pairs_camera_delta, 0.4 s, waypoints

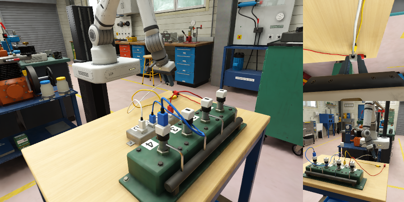R 92 -91 899, 35 72 60, -70 -23 68, 20. Base. Camera 357, -5 -93 -38

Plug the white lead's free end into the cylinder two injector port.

position x=+24 y=-11 z=-137 rotation rx=-17.7 ry=-6.0 rz=+17.1 grip=-20 | base forward=+0 left=+0 turn_left=+0.0
